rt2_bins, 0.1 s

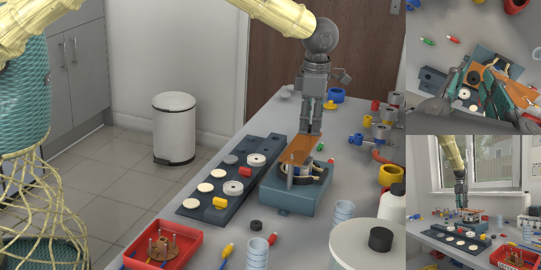R 933 -231 161, 0 0 -100, -25 -97 0, 36. Camera 680 -1482 747, -1 90 -45, 100 2 1

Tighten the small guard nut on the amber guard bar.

0 128 128 128 128 128 169 173
